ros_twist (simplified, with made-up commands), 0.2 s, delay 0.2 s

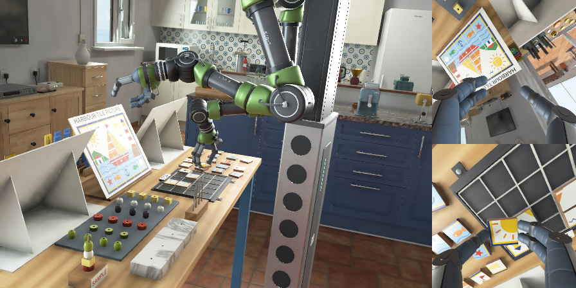R 328 -142 66, 6 2 -100, 34 94 4, 45, tips 0 -32 145, 12 29 146, -12 30 147. L 433 263 366, 75 -3 -66, 39 82 42, 53, tips 0 36 145, 12 -35 147, -12 -34 146. Base. Camera -377 1320 588, 40 -88 -26, -90 -43 9

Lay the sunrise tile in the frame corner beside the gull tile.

right_twist: {linear: {x: 0.046, y: 0.177, z: -0.010}, angular: {x: -0.05, y: -0.02, z: 1.82}}
right_gripper: {position: 0.030}
right_thumb: {thumb_x: 0.000, thumb_y: 0.000, thumb_z: 0.000}
right_index: {index_x: 0.000, index_y: 0.000, index_z: 0.000}
right_middle: {middle_x: 0.000, middle_y: 0.000, middle_z: 0.000}
left_twist: {linear: {x: 0.000, y: 0.000, z: 0.000}, angular: {x: 0.00, y: 0.00, z: 0.00}}
left_gripper: {position: 0.054}
left_thumb: {thumb_x: 0.000, thumb_y: 0.000, thumb_z: 0.000}
left_index: {index_x: 0.000, index_y: 0.000, index_z: 0.000}
left_middle: {middle_x: 0.000, middle_y: 0.000, middle_z: 0.000}
cmd_vel: {linear: {x: 0.000, y: 0.000}, angular: {z: 0.00}}
